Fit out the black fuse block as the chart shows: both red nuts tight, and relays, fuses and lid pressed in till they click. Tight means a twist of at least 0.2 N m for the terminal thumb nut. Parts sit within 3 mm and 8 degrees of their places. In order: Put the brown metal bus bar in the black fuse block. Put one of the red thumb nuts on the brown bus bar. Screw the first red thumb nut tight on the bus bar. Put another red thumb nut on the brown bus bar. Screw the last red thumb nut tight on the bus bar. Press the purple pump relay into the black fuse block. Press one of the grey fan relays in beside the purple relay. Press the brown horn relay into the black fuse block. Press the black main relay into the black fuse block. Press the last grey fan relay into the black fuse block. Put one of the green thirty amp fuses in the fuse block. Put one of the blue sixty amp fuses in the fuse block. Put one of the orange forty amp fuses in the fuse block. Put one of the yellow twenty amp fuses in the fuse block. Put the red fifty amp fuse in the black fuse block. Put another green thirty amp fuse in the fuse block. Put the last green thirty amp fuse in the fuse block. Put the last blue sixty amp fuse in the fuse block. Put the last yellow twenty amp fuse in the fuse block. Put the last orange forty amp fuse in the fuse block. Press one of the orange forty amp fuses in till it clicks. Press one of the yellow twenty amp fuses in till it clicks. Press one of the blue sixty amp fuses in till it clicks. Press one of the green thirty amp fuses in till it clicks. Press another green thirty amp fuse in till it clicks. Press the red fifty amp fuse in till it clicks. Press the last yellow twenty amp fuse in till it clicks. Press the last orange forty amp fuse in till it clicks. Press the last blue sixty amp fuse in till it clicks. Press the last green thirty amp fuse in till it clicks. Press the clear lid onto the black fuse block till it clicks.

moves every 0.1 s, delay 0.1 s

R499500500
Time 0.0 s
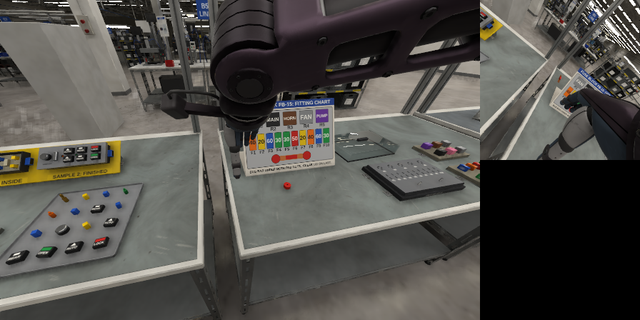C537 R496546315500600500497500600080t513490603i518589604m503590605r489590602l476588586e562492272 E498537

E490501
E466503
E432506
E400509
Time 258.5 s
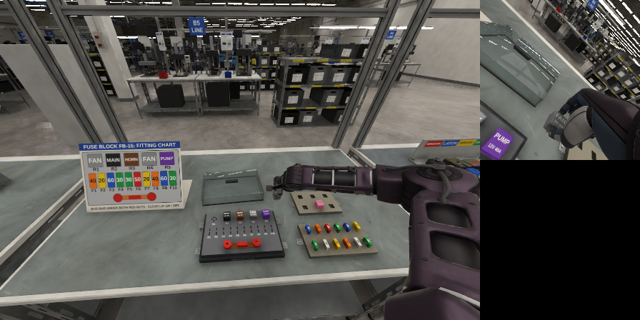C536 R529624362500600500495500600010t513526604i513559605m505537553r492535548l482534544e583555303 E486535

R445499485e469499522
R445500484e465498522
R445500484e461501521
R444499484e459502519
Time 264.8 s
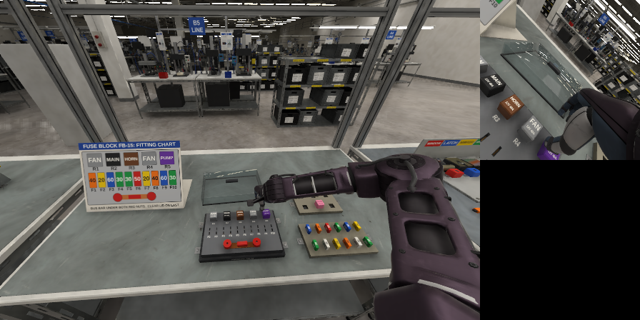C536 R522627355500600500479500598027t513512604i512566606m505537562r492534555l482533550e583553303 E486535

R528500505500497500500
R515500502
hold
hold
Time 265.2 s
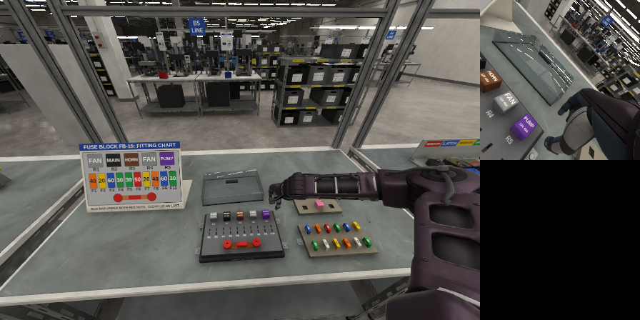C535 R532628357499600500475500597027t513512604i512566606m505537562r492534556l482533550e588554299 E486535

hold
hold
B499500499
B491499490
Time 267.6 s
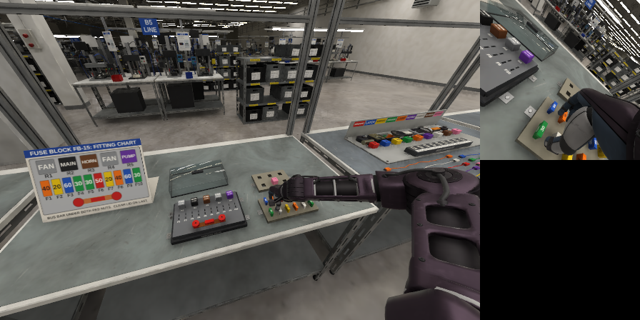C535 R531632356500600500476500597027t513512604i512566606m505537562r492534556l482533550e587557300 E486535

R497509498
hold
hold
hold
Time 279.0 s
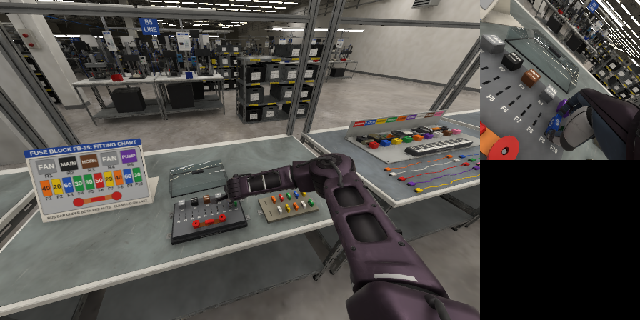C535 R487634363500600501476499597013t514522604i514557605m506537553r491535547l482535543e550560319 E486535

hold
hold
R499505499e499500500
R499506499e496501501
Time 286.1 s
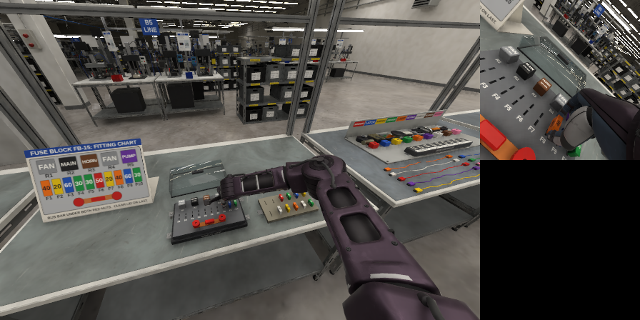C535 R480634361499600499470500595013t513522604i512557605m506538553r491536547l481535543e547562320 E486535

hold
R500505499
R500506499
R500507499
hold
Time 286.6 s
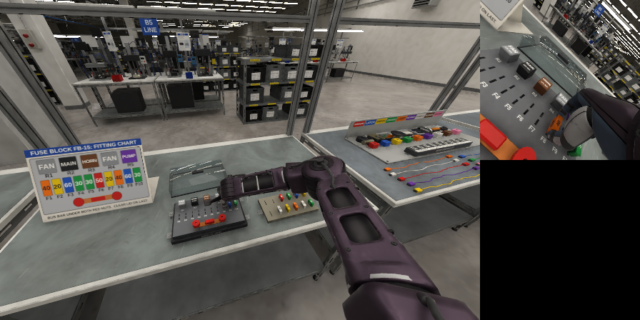C535 R480635361499600499470500595013t513522604i512557605m506538553r491536547l481535543e547562320 E486535

hold
R500503499t501522493i504478492
Rt500508498i501492498
R500502499t500499500i500501500
R501498499t500497500i500503500
R506488499t500495500i500505500e508487499
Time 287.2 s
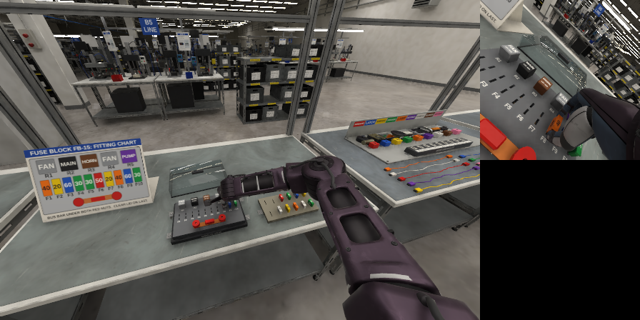C535 R480634361499600499470501595016t513519604i512559605m506538553r491536547l481535543e547562319 E486535

R514478499t499491500i500509500m500499504r500499504l501498502
R531479498500501500500t499493500m500500505r500499503l500499502
R546489497i500504500m500500505r500498506l501498505
R553495498500501499500t500499500i501500500m500500505r500500503
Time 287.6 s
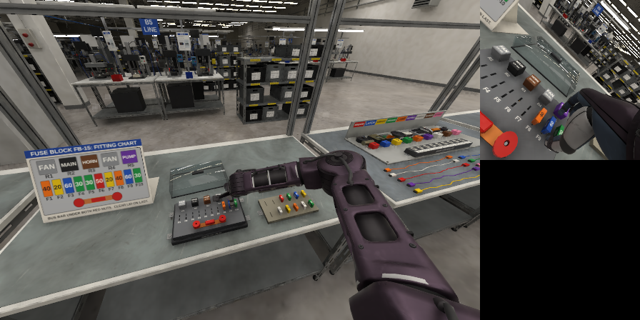C536 R493628360499600499470501596028t513512604i512567605m506538557r491535551l482533545e559557317 E486535

R554499499500501499500r500500503l500500502
R552499499500501500500t500501500m499499504r500500502l500500501
R553499498501502500500l500500501
R553499498
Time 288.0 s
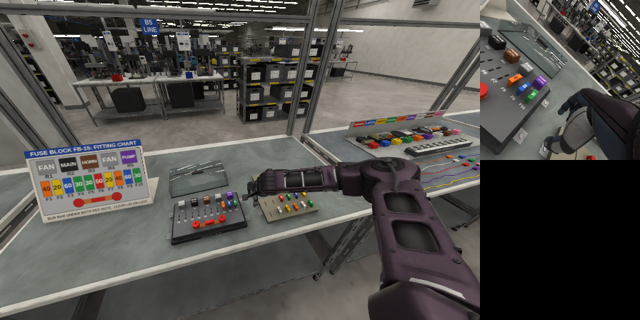C536 R516628360499600500472500596027t513512604i513566605m505537562r491534554l482533548e578557307 E486535

R553500498500501499500r500500501l501500501
R553500498500501499500r500500501l501500501
R552502499500502500500
R544512499l500500501
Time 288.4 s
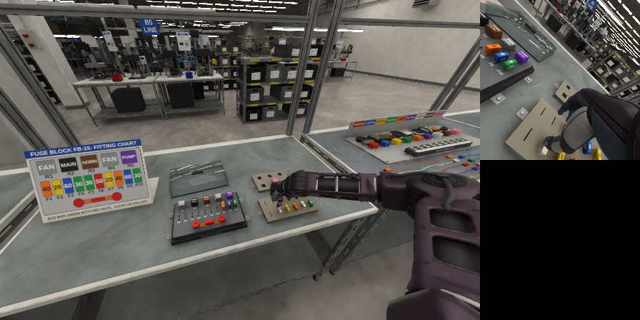C536 R539628360499600500474500597026t513512604i513566605m505536562r491534555l482533549e592557296 E486535

R533523499500501499500
R519529499
R505526500
R499516500
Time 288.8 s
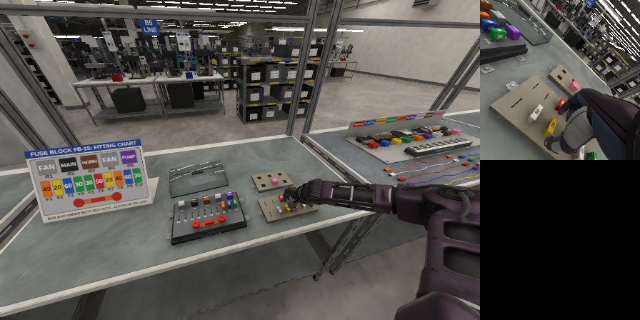C536 R549639360500600500475500597026t513512604i513566605m505537562r491534555l482533550e593561293 E486535

R498505499
hold
hold
Rt500505500i500495500
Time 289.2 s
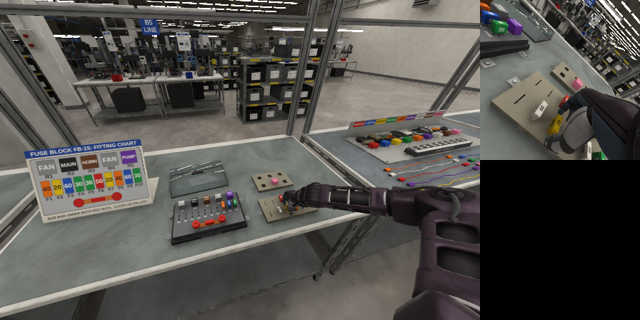C535 R548640360500600500475500597026t513512604i513566605m505537562r491534555l482533550e593562294 E486535

hold
Ri500495500
Rt500504500i500495500
Rt500504500i500495500
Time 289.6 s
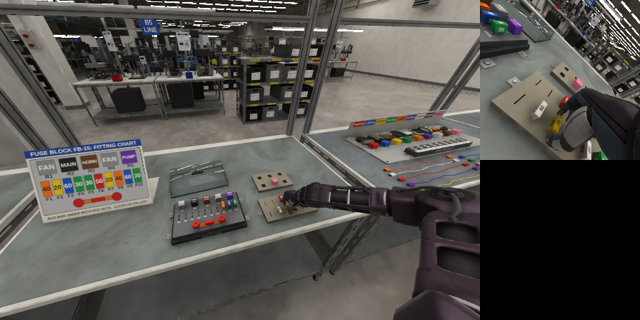C536 R548640360500600500475500597019t513517604i513561605m505536562r491534555l482533550e593562294 E486535

Ri500495500
Rt500504500i499500500
Rt500499500i500499500
Rt501510498i501488497m500500499r500500499l500500499
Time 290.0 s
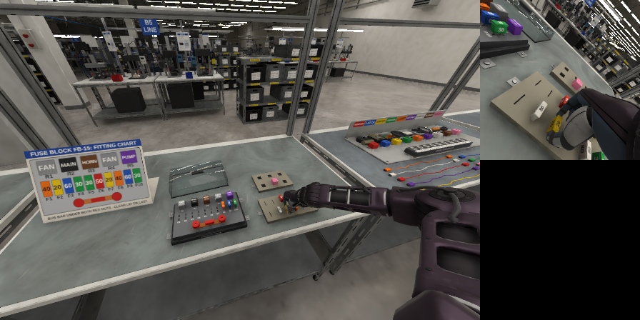C536 R548640360500600500475500597016t513520605i513560606m505536562r491534555l482533550e593562294 E486535

Rt502520494i503476492m501500497r500500497l501500498
R499498499t503529489i505471488
R499489499i505472488m500500497l501501498
R498477499t502529489i505472488m500500497r500500498l501500498
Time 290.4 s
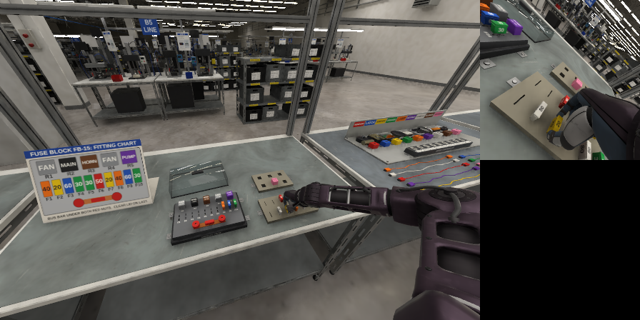C536 R549639360500600500475500597012t513522604i512557605m506536559r491534553l482533548e594561293 E486535

R491466499r500500498e504486497
R481463499m500500497r500500498l500500498
R466473498t503528489r500500498l500500498
R452487498500500500500e480494521
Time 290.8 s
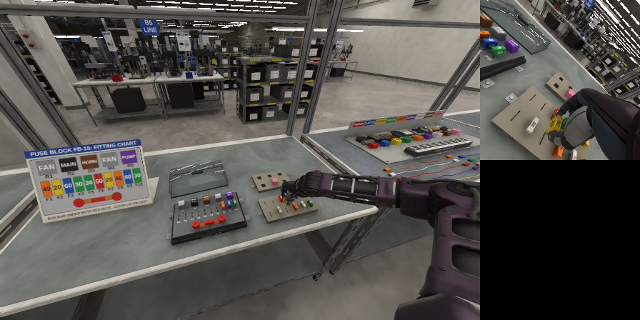C535 R540625360500600500475500597012t511522604i514557605m505537556r492534550l482533546e593556295 E486535

R446496499t505528489i503471488m500500498r500501498l500501498e473496527
R445499499e468498528
R445500498
R445499498t506528489m500501498r500501498l500501499
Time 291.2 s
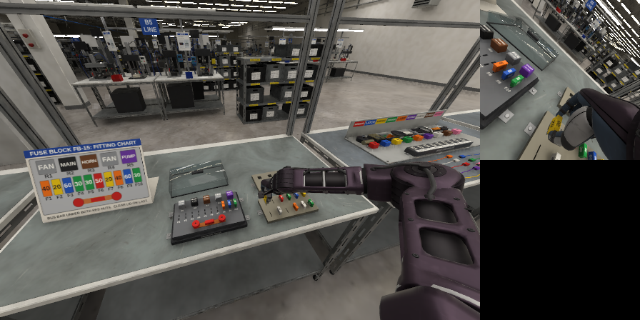C536 R518624359500600500475500597012t511522604i514557605m505537554r492535549l482534544e579555306 E486535

R446499498
R445500497e459502521
R445499498e455501519
R445500498e453501516
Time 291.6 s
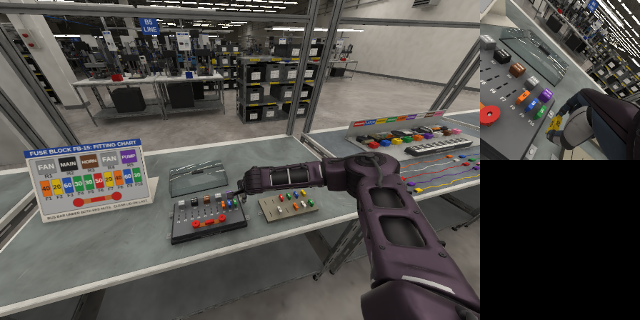C536 R494624359500600500475500597013t514521604i513557605m505538553r492536547l482535543e561556316 E486535

R447502498e453505513
R450505497
R466515497
R484523498
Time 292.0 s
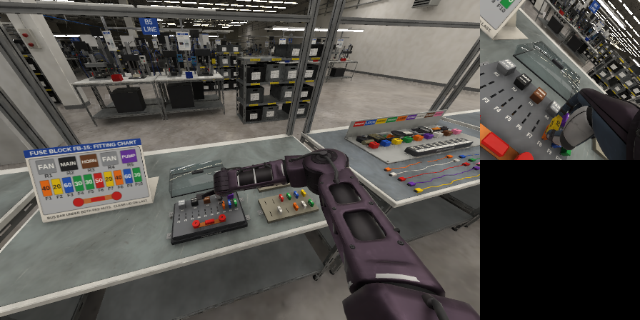C536 R475627358500600500475500597013t514521604i513557605m505538553r492536547l482535543e543559320 E486535

R496517499
hold
hold
hold
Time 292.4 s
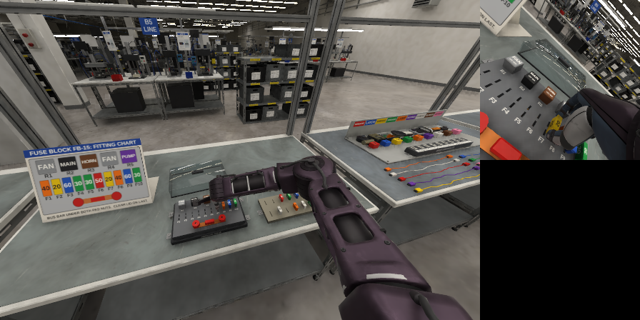C536 R474632358500600500475500597013t514521604i513557605m505538553r492536547l482535543e541563320 E486535

R499501500500499500500
R499502501500498500500
R499505501
R499506500
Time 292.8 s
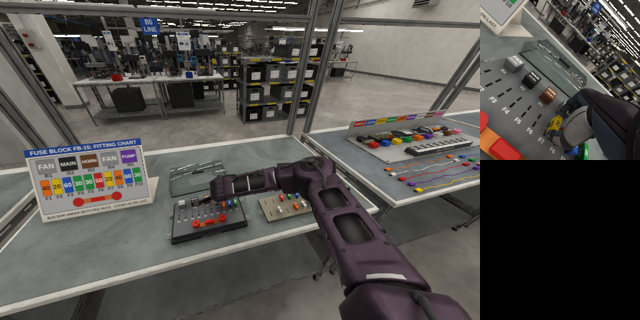C536 R474633359500600500473500596013t514521604i513557605m505538553r492536547l482535543e541563320 E486535

R499506499
R499506498e498501500
R500506499
hold
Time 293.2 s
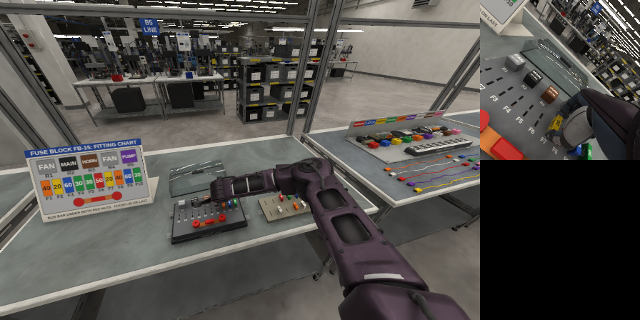C535 R473634359500600500473500596013t514522604i513557605m505538553r492536547l482535543e541564320 E486535

hold
R500506499
R500507499t502528489i504472488r500501500
hold
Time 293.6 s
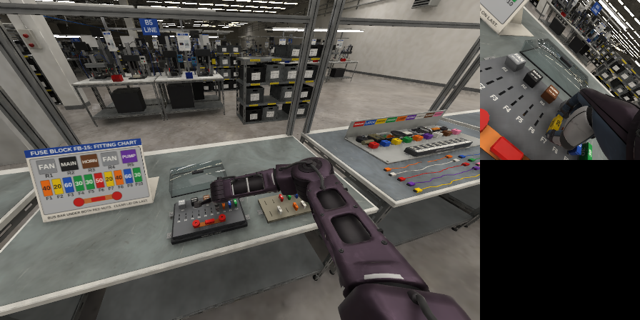C535 R474635359500600500473500596013t514522604i513557605m505538553r492536547l482535543e541564320 E486535

hold
R499504500t501522492i503478492
R499503500t501508498i501492498
R500501499t500499500i500501500
R501498500t500497500i500503500
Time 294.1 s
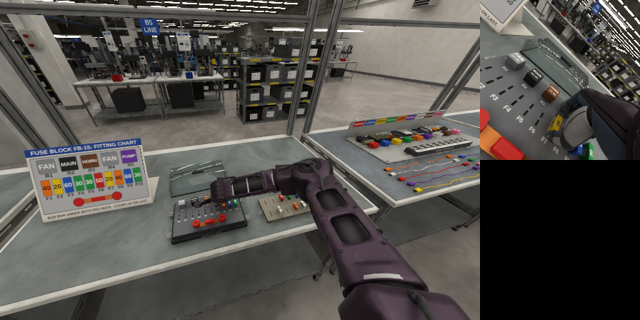C535 R474635359500600500473500596014t514521604i513557605m505538553r492536547l482535543e541564320 E486535

R507487501t500495500i500505500
R516477503t500491500i500509500m500499504r500500502l500500502
R533479506t499492500i499507500m500498506r500498505l500499503
R547489508t499496500i499504500m500498506r500497504l501498505e540488493
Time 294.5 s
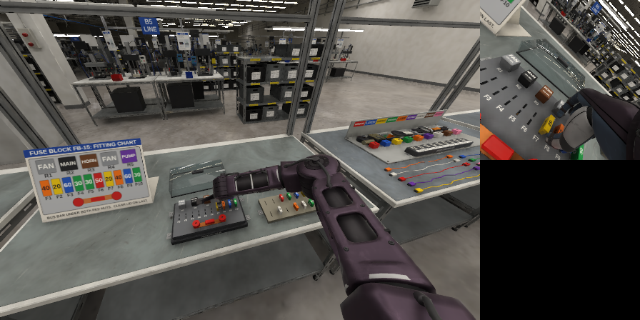C536 R479629360500600500473500596024t514514604i513564605m505537554r492536548l482535544e549560319 E486535

R555496510t499500500m500500505r500498505l500499503e542491490
R555499511m500501504r500500503l500500503
R555500511r500501503l500500501
R553500511500501500500r500500502l501499502
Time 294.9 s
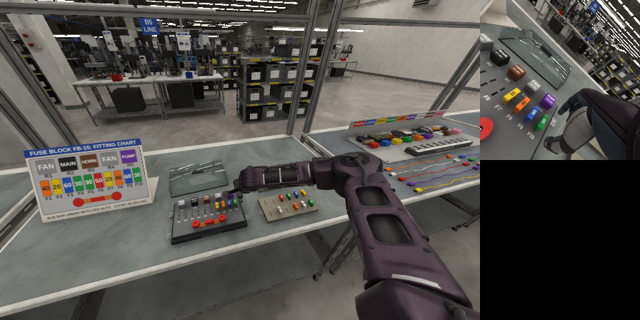C536 R502627365500600500473500596027t513512604i512567605m505536561r492534554l482533548e567557313 E486535

R555499511m500500501l500500501e534496483
R554499510l500500501
R555499511l500500501
R553502511500501499500
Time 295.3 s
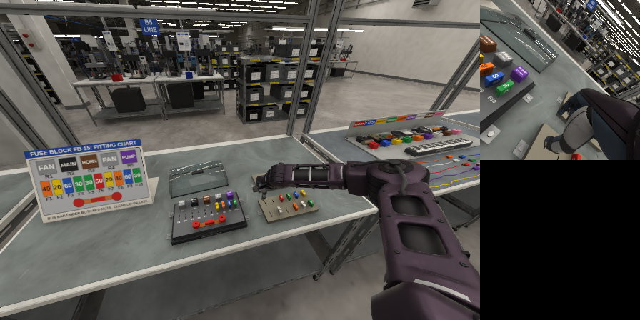C536 R526628370499600500474500597027t513512604i512567605m505536562r492534555l482533549e581557305 E486535

R545512509
R536522507
R521527504e499510501
R507526501
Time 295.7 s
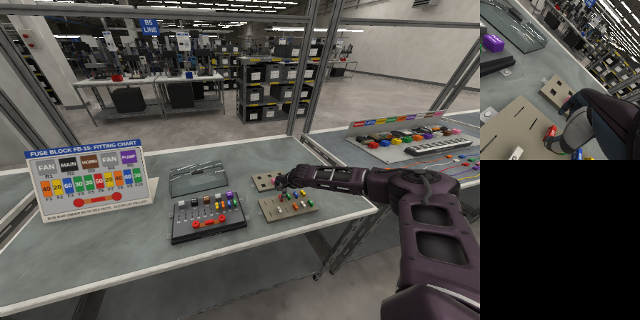C535 R544634374500600500475500597027t513512604i512567605m505536562r492534555l482533550e584560303 E486535

R499516499
hold
hold
hold
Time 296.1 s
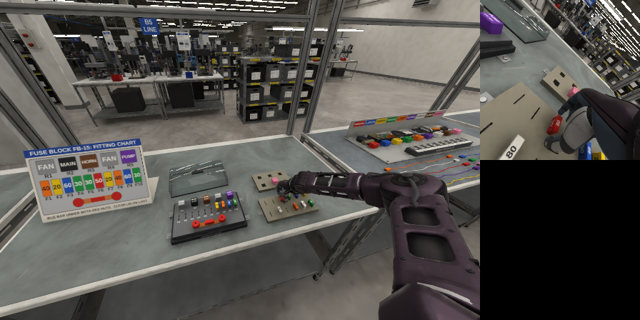C536 R545640374500600500475500597027t513512604i512567605m505536562r492534555l482533550e583562303 E486535

Rt500505500i500495500
R499500499
Rt500505500i500494500
Rt500504500i500494500
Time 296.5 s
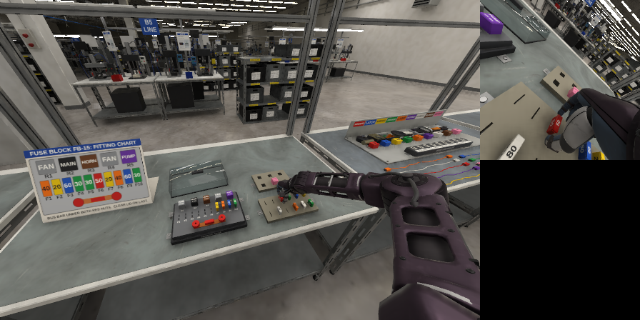C536 R545640374500600500475500597021t513516604i512563606m505536562r492534555l482533550e583562303 E486535

Rt500504500i500494500
Rt500504500i500494500
Rt500504500i500499500
Rt500504499i501493498
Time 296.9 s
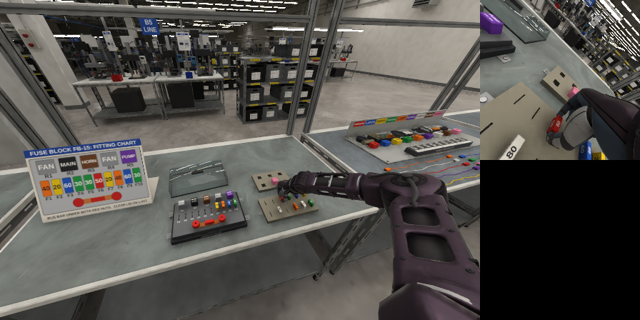C536 R545640374500600500475500597016t513519605i512559606m505536562r492534555l482533550e583562303 E486535

Rt501515496i503482495m500500498r500500498l500500498
Rt502525491i504472489m500500497l501500498
R500497499t503528489i505470487r500500497
R499488498t503528489m500500497l501501498
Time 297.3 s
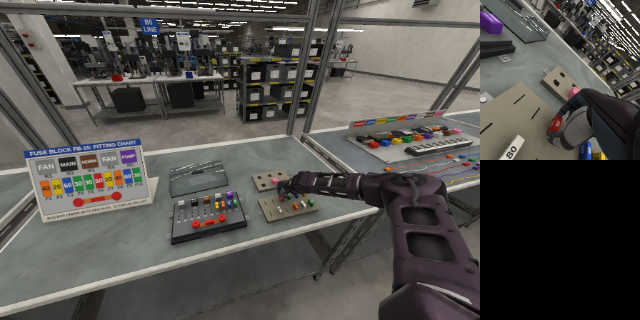C536 R545640374500600500475500597013t513521604i517557606m505536560r492534554l482533549e583561303 E486535

R496476498m500500497r500500498
R489465496r500500498l500500498
R479461494m500500497r500500498l500500498
R464473491e493486505
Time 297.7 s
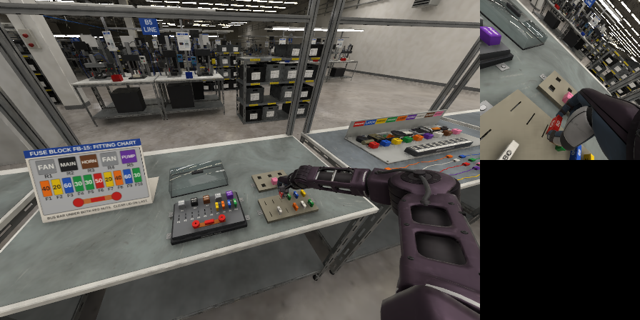C536 R542629374500600500475500597013t513521604i513557605m506536557r492534551l483533546e585556302 E486535

R451488488m500500497r500500498l500500498
R445496487
R444499487
R445500487t504528489m500501499r500501498l500501499
